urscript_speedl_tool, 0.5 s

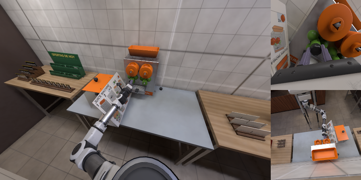R -45 487 679, 28 -2 96, 57 -80 -18, 35. Base. Camera 716, 0 65 76, 100 0 0

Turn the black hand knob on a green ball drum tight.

speedl(in_tool([0.003, 0.003, 0.000, 0.00, 0.00, 2.08]), a=5)
rq_move(197)
set_base([0.000, 0.000, 0.000])
